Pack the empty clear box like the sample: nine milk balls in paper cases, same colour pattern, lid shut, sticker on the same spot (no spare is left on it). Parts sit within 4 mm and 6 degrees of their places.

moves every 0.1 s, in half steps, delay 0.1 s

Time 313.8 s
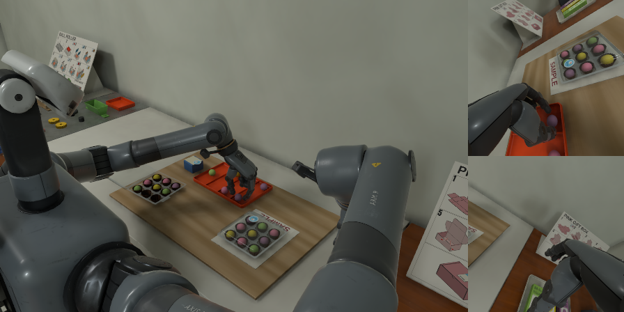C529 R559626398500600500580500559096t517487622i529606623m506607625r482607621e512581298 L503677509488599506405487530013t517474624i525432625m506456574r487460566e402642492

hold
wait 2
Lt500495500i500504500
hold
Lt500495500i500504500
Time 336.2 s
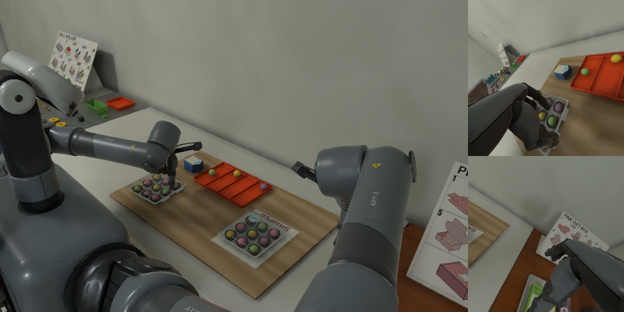C529 R559626398500600500580500559096t517487622i529606623m506607625r482607621e512581298 L450665512500600500531500405028t517485624i526423625m506456575r487460567e367621494

L500500500
hold
hold
hold
L500502500
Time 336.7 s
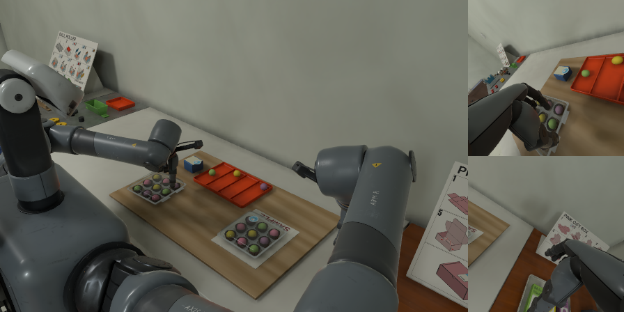C529 R559626398500600500580500559096t517487622i529606623m506607625r482607621e512581298 L450665513500600500531500405028t517485624i526423625m506456575r487460567e367622494

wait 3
Li500499500
Lt500506500i501492501
Lt500517501i502481501
Lt500524499i502476499
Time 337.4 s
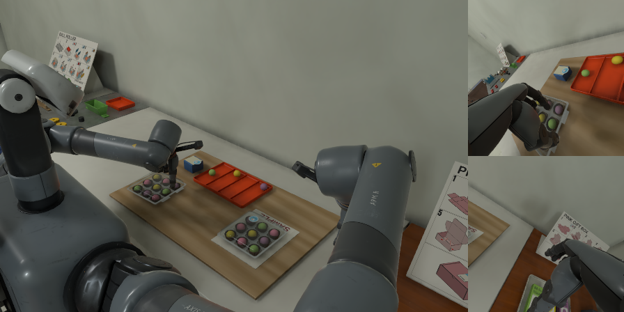C529 R559626398500600500580500559096t517487622i529606623m506607625r482607621e512581298 L450665513500600500531500405034t517487624i527418626m506456575r487460567e367622494

Lt500522497i502481497
Li501490497
hold
hold
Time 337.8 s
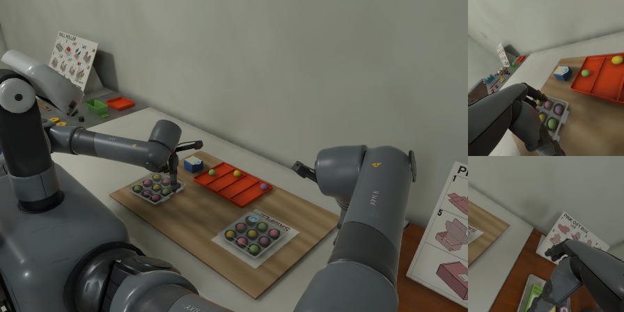C529 R559626398500600500580500559096t517487622i529606623m506607625r482607621e512581298 L450665513500600500531500405068t517512622i529399625m506456575r487460567e367622494

hold
hold
L501500504500510500500t500490502i500501500
L503500508500520500500t500485502i499506500
L506500514500528500500t500483497i499509500
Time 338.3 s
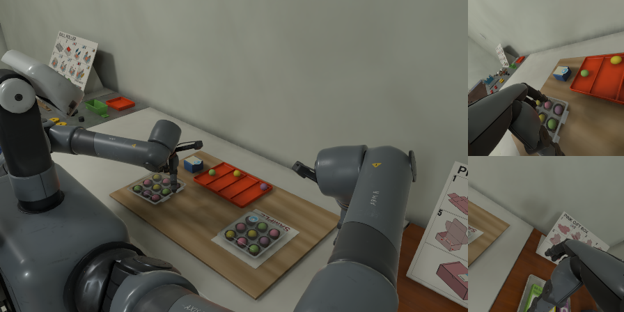C529 R559626398500600500580500559096t517487622i529606623m506607625r482607621e512581298 L451666513500600500526500403063t517508623i528401626m506456575r487460567e365621494

L507500518500534500500t500487493i499508499
L508500523500536500500t500489487i499507494
L508500525500538500500t500489487i499509488
L510498527500538500500t500490491i499511485
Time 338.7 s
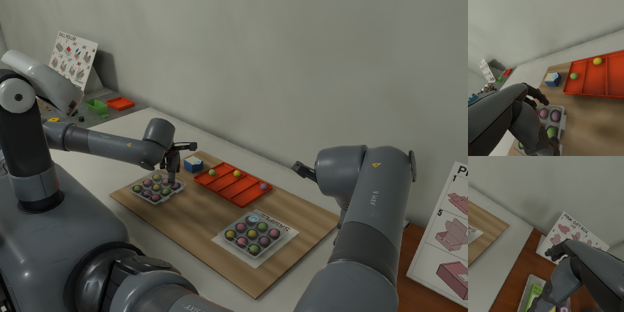C529 R559626398500600500580500559096t517487622i529606623m506607625r482607621e512581298 L452666518499600500500500400038t517489614i527413623m506456575r487460567e360616492

L510500527499536499500t500496496i499510489
L510500527499536499500t500497499i500504495
L510500527500536500500i500503498
L510500527501536499500
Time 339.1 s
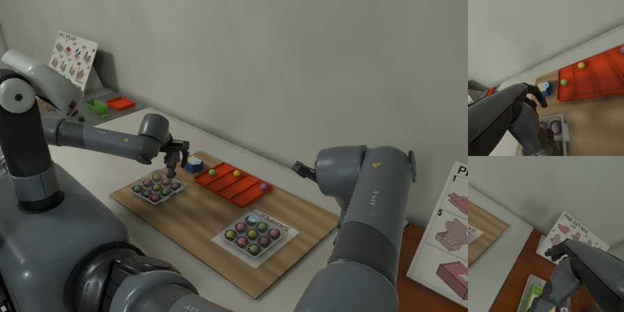C529 R559626398500600500580500559096t517487622i529606623m506607625r482607621e512581298 L455666523499600500472499404026t517482608i527424609m506456575r487460567e356612490

L511500526500536497500t501497499i500504499m500500499r500500499
L510500527499536499500t500499500i500502500m500500501r500500499
L508500525500536500500t500497499i500503499m500500499
L510500527500536500500t500501500i500500501m500500501r500500501
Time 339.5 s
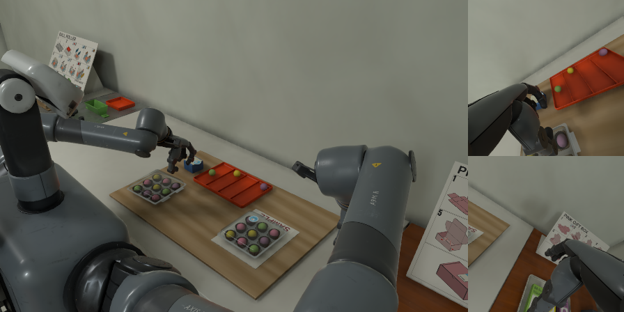C529 R559626398500600500580500559096t517487622i529606623m506607625r482607621e512581298 L457666529499600500447499415022t517480608i526427609m506456575r487460566e355610489

L510500527500536500500t500501500r500500501
L511500526499536499500i500499501
L511500526499536499500
L510498527500536500500
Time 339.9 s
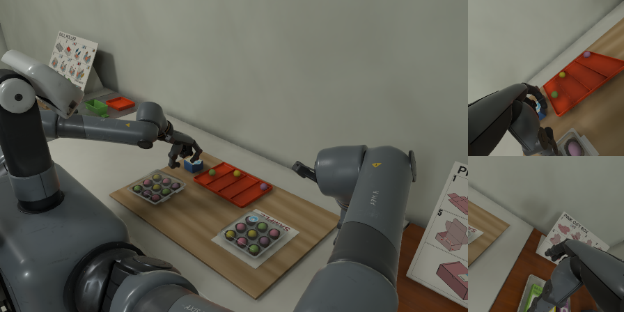C529 R559626398500600500580500559096t517487622i529606623m506607625r482607621e512581298 L460666536499600499423499436022t517480607i526427609m506456575r487460567e356610490

L510500527500538500500
L511502526500538500500
L511502526500536500500e521506513
L508502525500536500500e527512513
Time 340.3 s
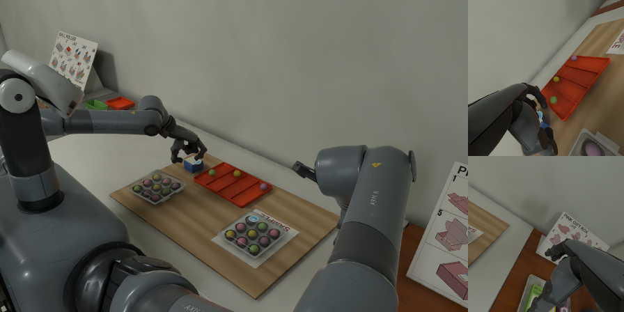C529 R559626398500600500580500559096t517487622i529606623m506607625r482607621e512581298 L462666541499600500410499457022t517480608i526427609m506456575r487460567e360612492

L510504524500538500500e530520513
L510506524500538500500
L510508527500536500500
L510508527500536500500
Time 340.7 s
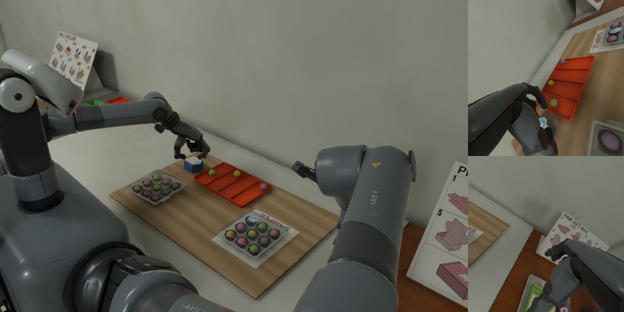C529 R559626398500600500580500559096t517487622i529606623m506607625r482607621e512581298 L464667546499600500401499484022t517480608i526427609m506456575r487460567e368617495

L510510524501536501500
L508512523501536501500
L507514521500536500500
L506512517500534500500
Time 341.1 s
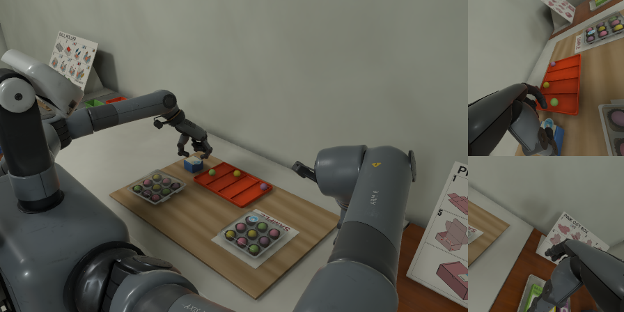C529 R559626398500600500580500559096t517487622i529606623m506607625r482607621e512581298 L466669552498600500401498511023t517480608i526427609m506456575r487460567e379622498

L506508511500530500500
L504504507500520500500
L501502501500512500500
L499500501
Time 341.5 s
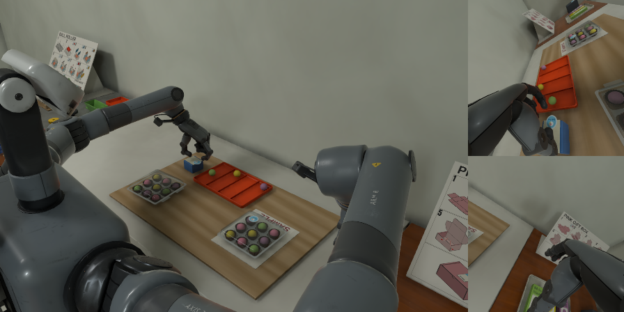C529 R559626398500600500580500559096t517487622i529606623m506607625r482607621e512581298 L467671554499600500405499530023t517480608i526427609m506456575r487460567e387623499

hold
L500500500
hold
hold
hold
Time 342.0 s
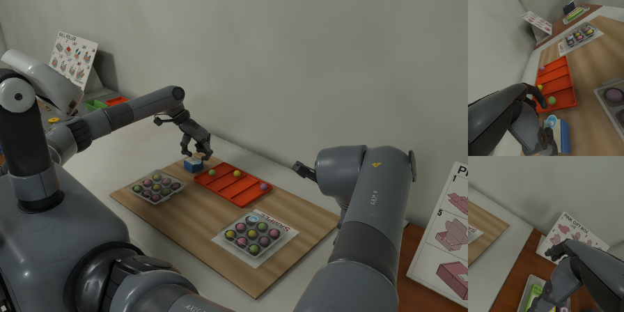C529 R559626398500600500580500559096t517487622i529606623m506607625r482607621e512581298 L467671554499600500405499531023t517480608i526427609m506456575r487460567e387623499

Rt517509502i501507497m500503500r500501500
Rt548538497i502518491m500516497r499508497
Rt560568480i503530480m500532489r498520491
Rt539588460i503529477m500532485r497525486
Rt498583454i502518484m500528481r497526482
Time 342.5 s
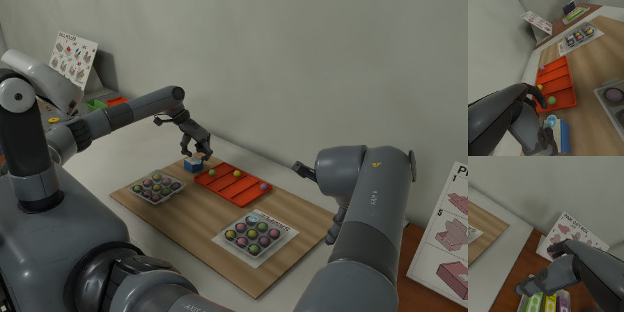C529 R559626398500600500580500559080t574533614i532629611m506631619r481621616e512581298 L467671554499600500405499531023t517480608i526427609m506456575r487460567e387623499

Rt479554469i501506493r498517486
Rt484521489i500503496m500507494r499506495
Rt492503502i500498502m500492507r500498502
Rt494492511i499490509m500446522r503475516
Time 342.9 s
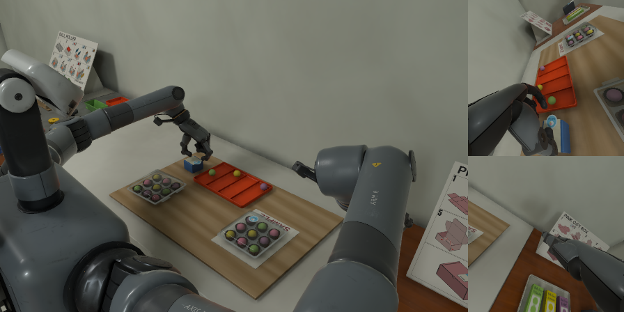C529 R559626398500600500580500559029t564600575i533641598m506651604r479640601e512581298 L467671554499600500405499531023t517480608i526427609m506456575r487460567e387623499

Rt487486516i497476519m500401499r507423512
Rt478482515i497473518m500404457r508402472
Rt479486508m500444441r505428445
Rt485492504i499490505r501472449
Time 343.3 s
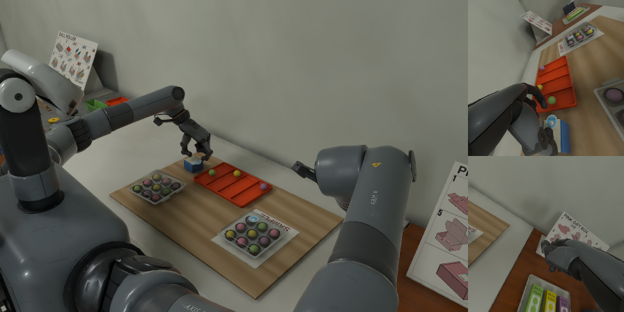C529 R559626398500600500580500559000t547585593i530616617m506544591r487548600e512581298 L467671554499600500405499531023t517480608i526427609m506456575r487460567e387623499

Rt494495502
Rt497497502m500500495r500500494
Rt498498501r500501495 Lt500497500i500503500
Rt499499501 L497504500t500498500i500503499m500500499
